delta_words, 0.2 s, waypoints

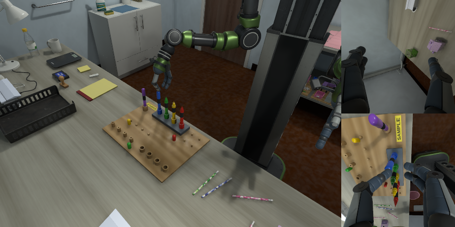R -48 589 895, -3 100 -3, 69 5 73, 25, tips 0 -22 145, 12 20 146, -12 20 147. L 370 369 352, -52 51 -69, 31 86 41, 126, tips 0 75 145, 12 -74 147, -12 -74 147. Base. Camera 775, 0 65 76, 100 1 0

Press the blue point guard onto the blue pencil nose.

R right 2 up 6 tipaway 1 tipright 2 open 9t500492503i500501500m500501500 L left 4 tipaway 0 B500500500
